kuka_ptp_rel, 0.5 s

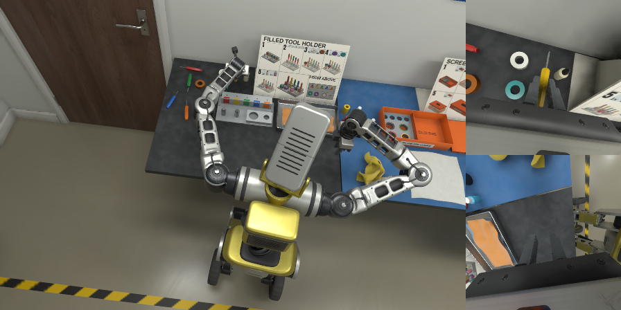R joints 110 59 -84 123 111 -103 -30, 337 -221 182, 0 0 -100, -99 -11 0, 25. L joints 93 28 -97 47 -101 57 32, 719 282 93, 57 7 -82, 12 -99 0, 17. Torso joints 305. Base. Camera -487 112 1387, 49 6 -87, 22 -97 6

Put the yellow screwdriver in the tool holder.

L: PTP_REL {A1 4.25, A2 1.95, A3 -0.91, A4 5.32, A5 -1.28, A6 3.42, A7 -8.54}
L: GRIP(0.2)
